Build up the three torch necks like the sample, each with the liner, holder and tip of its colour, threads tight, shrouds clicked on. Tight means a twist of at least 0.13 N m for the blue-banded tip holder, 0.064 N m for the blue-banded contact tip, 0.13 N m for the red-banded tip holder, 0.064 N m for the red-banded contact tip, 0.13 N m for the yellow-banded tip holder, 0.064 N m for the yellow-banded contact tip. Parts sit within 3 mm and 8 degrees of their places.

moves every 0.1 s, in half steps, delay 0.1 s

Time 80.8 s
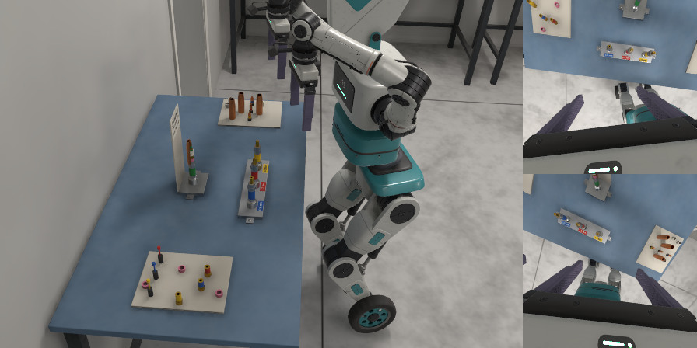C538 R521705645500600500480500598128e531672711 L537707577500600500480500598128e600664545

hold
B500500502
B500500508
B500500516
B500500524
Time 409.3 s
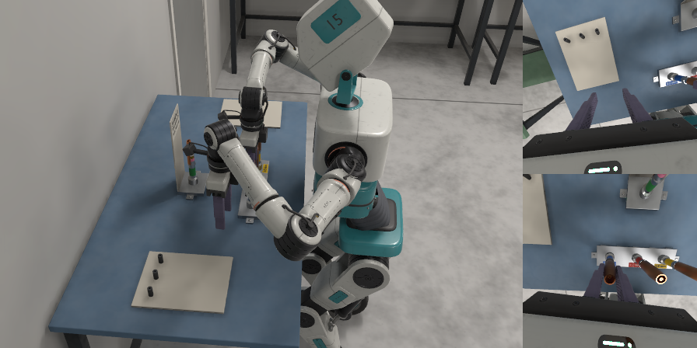C538 R502759574500600500518500598026e517687648 L485746510500600500518500598061e529712460

hold
R500502500
R500506500
R500510500
R500512500
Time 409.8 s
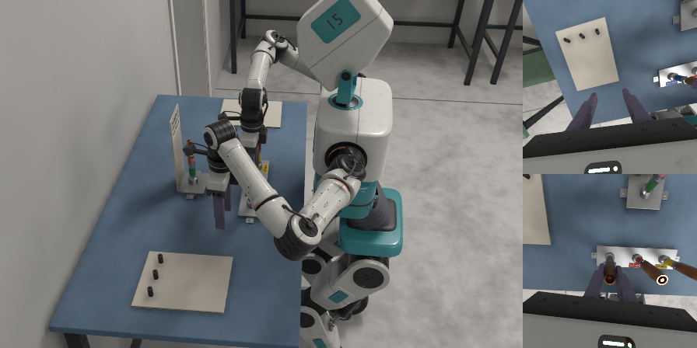C538 R502760574500600500518500598026e517687648 L485746510500600500518500598061e529712460

R500512500
R500508500
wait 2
R500502500
R500498500
R500496500
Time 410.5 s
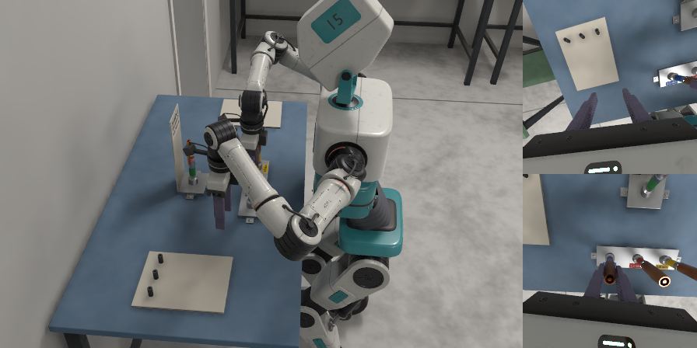C538 R502762574500600500518500598026e516688648 L485746510500600500518500598061e529712460

hold
hold
R500496500500500500515
R500496500500500500512
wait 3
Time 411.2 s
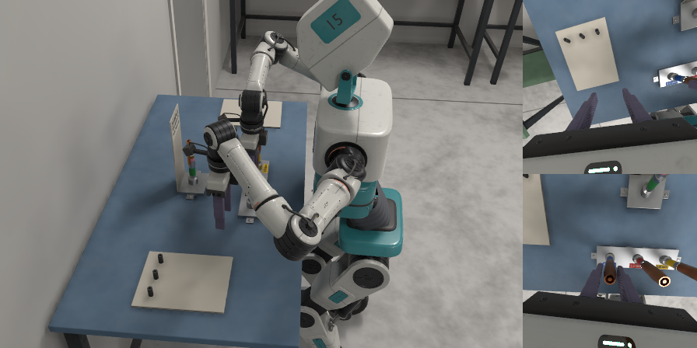C538 R502761574500600500518500598038e516688648 L485746510500600500518500598061e529712460

hold
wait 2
R501482502
R501458502
R501432502
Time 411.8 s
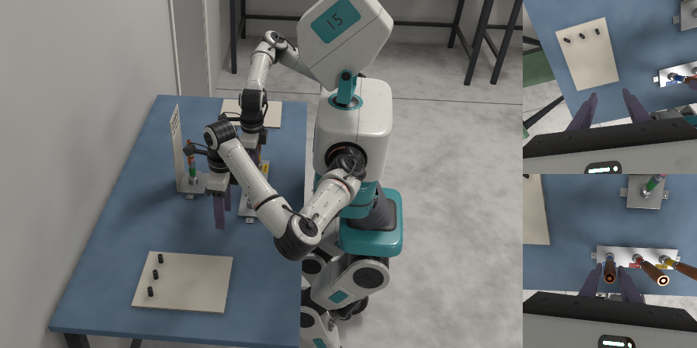C538 R502759574500600500518500598038e517687648 L485746510500600500518500598061e529712460

R500414504502500499522
R502408519e523462507
R503412536e525464526
R505426559e524472548
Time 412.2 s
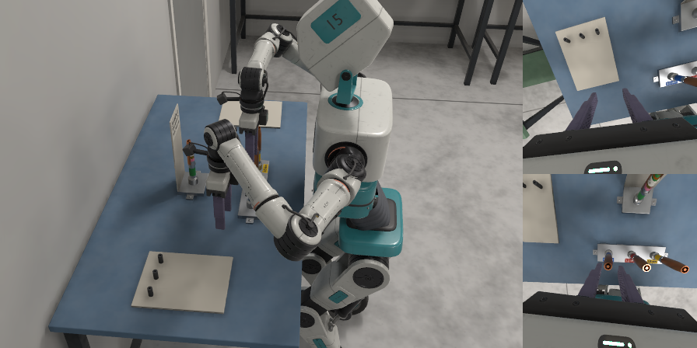C538 R502742576500600500518500598039e520680649 L485746510500600500517500598061e529712460

R508440576e522480564
R506454583e522488569
R507464578e521494565
R506476561e519498551
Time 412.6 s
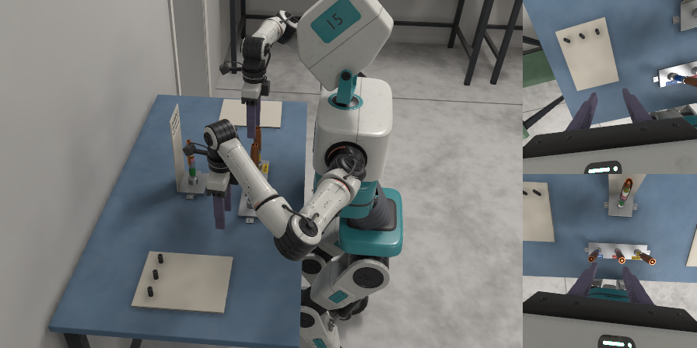C538 R503728592500600500518500598060e526676662 L485746510500600500518500598061e530712460

R504486542
R501498522
R501506506
hold
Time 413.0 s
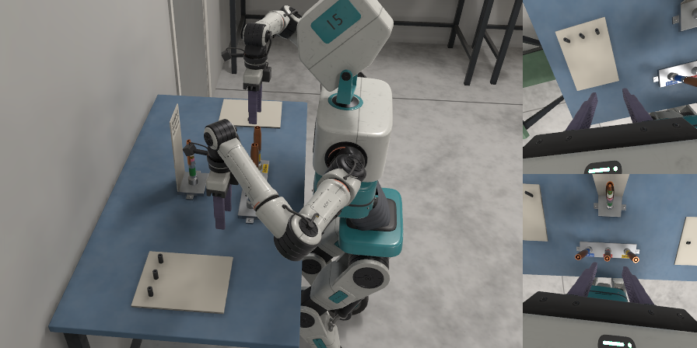C538 R504724602500600500518500598060e528676670 L485746510500600500518500598061e529712460

R500502500500500500500
hold
hold
hold
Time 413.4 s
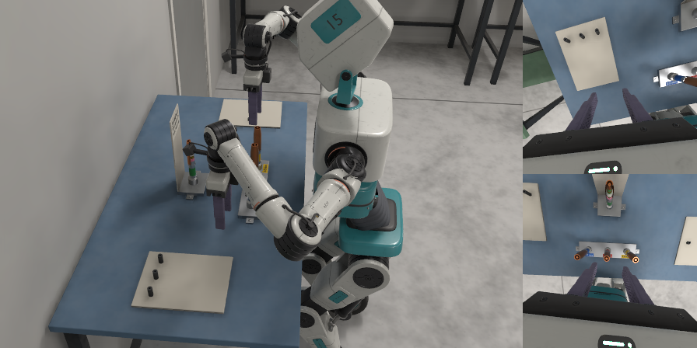C538 R504725602500600500518500598060e528676671 L485746510500600500518500598061e529712460

hold
hold
hold
hold
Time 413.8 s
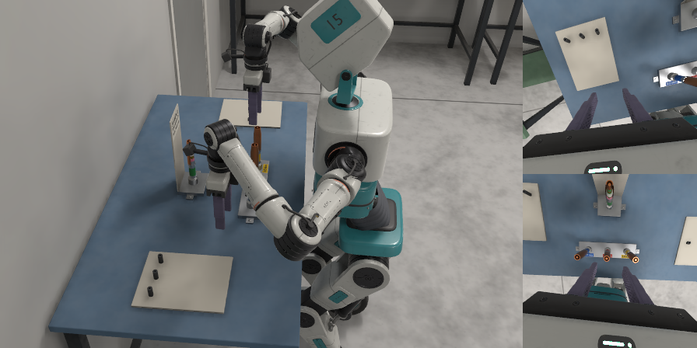C538 R504725602500600500518500598060e528676671 L485746510500600500518500598061e529712460

hold
hold
hold
hold
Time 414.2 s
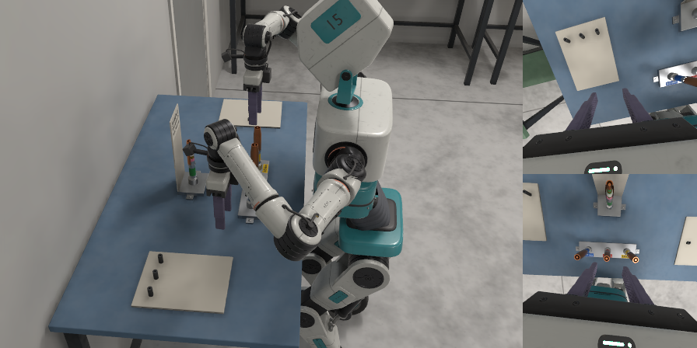C538 R504725602500600500518500598060e528676670 L485746510500600500518500598061e529712460

done
